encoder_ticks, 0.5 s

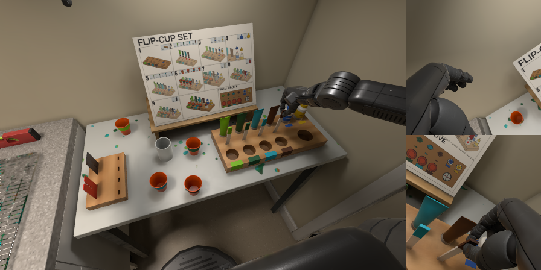R joints 108 87 -122 112 53 -43 49, 449 -446 153, 10 -2 -99, 99 -12 10, 0, tips 16 41 124, 17 55 125, 7 45 63, -11 43 56, -22 42 51. L joints 107 13 -56 61 57 -104 38, 582 91 513, 0 0 -100, -100 0 0, 96, tips 15 12 123, 21 -106 124, 4 -106 125, -13 -107 122, -28 -104 102. Torso joints 349. Base. Head -17 50. Camera 70 -25 616, 61 -19 -77, -29 -96 0
3279,3037,662,3319,2653,1555,2610,0,16,41,124,17,55,125,7,45,63,-11,43,56,-22,42,51,3265,2191,1416,2742,2699,865,2482,96,15,12,123,21,-106,124,4,-106,125,-13,-107,122,-28,-104,102,349,0,0,2048,1854,2616

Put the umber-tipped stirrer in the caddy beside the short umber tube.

3250,3026,649,3301,2635,1603,2613,0,16,50,120,18,46,122,7,45,63,-10,43,56,-22,42,51,3265,2191,1416,2742,2699,865,2482,96,15,12,123,21,-106,124,4,-106,125,-13,-107,122,-28,-104,102,349,0,0,2048,1854,2615
